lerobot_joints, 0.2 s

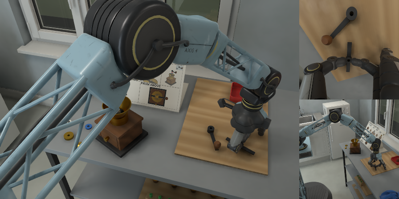R joints 24 56 -10 73 11 51 -15, 778 -404 28, 1 0 -100, 94 -35 1, 12, tips 0 -20 158, 30 103 173, 0 16 160, -30 96 176. Torso joints 520. Base. Camera 107 -351 769, 70 28 -66, 35 -94 -3
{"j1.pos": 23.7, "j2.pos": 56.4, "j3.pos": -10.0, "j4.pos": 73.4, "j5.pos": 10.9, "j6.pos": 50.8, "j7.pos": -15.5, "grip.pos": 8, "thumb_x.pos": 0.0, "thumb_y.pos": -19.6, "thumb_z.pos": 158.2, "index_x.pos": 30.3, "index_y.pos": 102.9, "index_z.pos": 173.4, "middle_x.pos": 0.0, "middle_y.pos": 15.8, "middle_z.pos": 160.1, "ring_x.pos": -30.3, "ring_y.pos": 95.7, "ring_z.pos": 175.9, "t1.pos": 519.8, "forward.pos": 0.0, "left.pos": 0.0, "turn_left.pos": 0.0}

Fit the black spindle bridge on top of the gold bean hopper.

{"j1.pos": 23.4, "j2.pos": 55.4, "j3.pos": -10.1, "j4.pos": 73.9, "j5.pos": 10.9, "j6.pos": 51.3, "j7.pos": -15.3, "grip.pos": 0, "thumb_x.pos": 0.0, "thumb_y.pos": -13.7, "thumb_z.pos": 155.2, "index_x.pos": 30.3, "index_y.pos": 107.7, "index_z.pos": 170.2, "middle_x.pos": 0.0, "middle_y.pos": 8.1, "middle_z.pos": 155.7, "ring_x.pos": -30.3, "ring_y.pos": 95.1, "ring_z.pos": 176.3, "t1.pos": 519.9, "forward.pos": 0.0, "left.pos": 0.0, "turn_left.pos": 0.0}
